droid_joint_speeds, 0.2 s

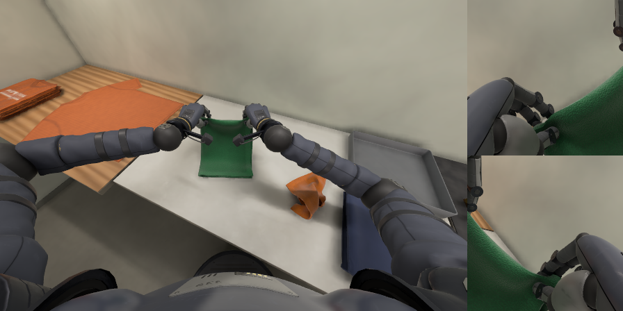R joints 49 33 -60 115 1 -63 59, 607 -51 173, 57 16 -81, 78 21 59, 1, tips 18 44 123, 19 62 127, 5 58 127, -13 49 122, -28 51 110. L joints 78 48 -94 117 3 -54 87, 612 111 173, 57 -15 -81, -78 21 -59, 2, tips 20 -43 122, 26 -61 126, 3 -58 125, -12 -52 122, -27 -53 109. Torso joints 662. Base. Head 0 52. Camera 126 0 567, 62 0 -78, 0 -100 0

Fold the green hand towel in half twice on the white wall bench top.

[-0.17, 0.08, 0.02, 0.38, -0.49, -0.08, 0.10, 1.00, 0.000, 0.000, 0.000, 0.000, 0.000, 0.000, 0.000, 0.000, 0.000, 0.000, 0.000, 0.000, 0.000, 0.000, 0.000, -0.15, 0.15, 0.08, 0.40, -0.52, -0.27, 0.11, 1.00, 0.000, 0.000, 0.000, 0.000, 0.000, 0.000, 0.000, 0.000, 0.000, 0.000, 0.000, 0.000, 0.000, 0.000, 0.000, 0.000, 0.000, 0.000, 0.00, 0.00, 0.00]
